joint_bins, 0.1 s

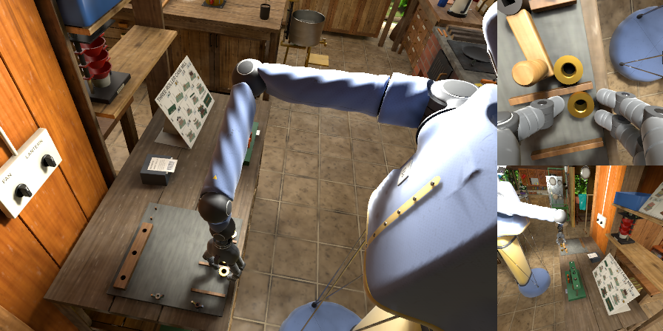R joints 83 11 -115 107 -66 -12 11, 561 83 43, -4 1 -100, -99 12 4, 40, tips 0 -32 177, 15 30 178, -15 30 178. Torso joints 902. Base. Camera 396 560 1116, 16 -67 -73, -95 -31 7

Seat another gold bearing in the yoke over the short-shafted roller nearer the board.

128 128 128 128 128 128 128 67 128 128 128 128 128 128 128 128 128 128 128 128 128
